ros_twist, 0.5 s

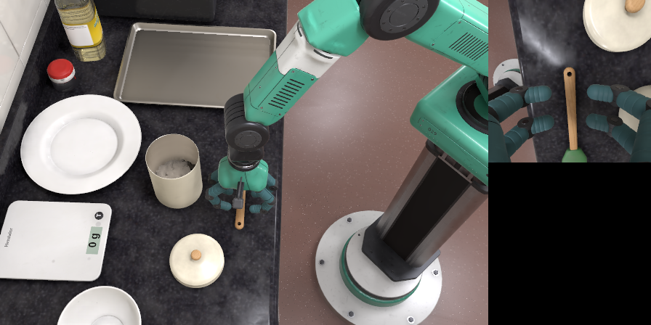R 517 -216 67, 8 6 -99, 68 -73 1, 36, tips 18 -26 130, 18 26 131, -18 26 131, -18 -26 130. Camera 825 120 1002, -35 -37 -86, -75 66 2

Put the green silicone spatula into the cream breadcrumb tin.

twist: {linear: {x: -0.026, y: -0.027, z: -0.023}, angular: {x: -0.08, y: 0.09, z: 0.05}}
gripper: {position: 0.036}
thumb: {thumb_x: 0.000, thumb_y: 0.000, thumb_z: 0.000}
index: {index_x: 0.000, index_y: 0.000, index_z: 0.000}
middle: {middle_x: 0.000, middle_y: 0.000, middle_z: 0.000}
ring: {ring_x: 0.000, ring_y: 0.000, ring_z: 0.000}
